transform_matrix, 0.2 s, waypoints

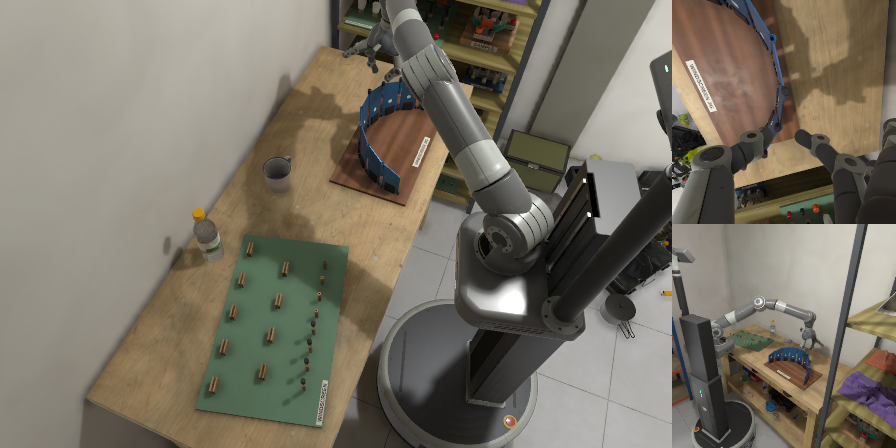R 421 -633 222, 8 -5 -100, 86 -50 9, 28, tips 0 -27 176, 30 124 157, 0 25 178, -30 123 159. Base. Camera 361 697 1338, 9 -55 -83, -99 -15 0
matrix: 0.503 0.861 0.078 0.421 0.864 -0.501 -0.049 -0.633 -0.003 0.092 -0.996 0.222; gripper: 0.028; thumb: 0.000 -0.027 0.176; index: 0.030 0.124 0.157; middle: 0.000 0.025 0.178; ring: -0.030 0.123 0.159
base: 0.000 0.000 0.000

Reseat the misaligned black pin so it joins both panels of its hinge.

matrix: 0.555 0.829 0.075 0.417 0.832 -0.552 -0.053 -0.638 -0.003 0.092 -0.996 0.214; ring: -0.030 0.125 0.157
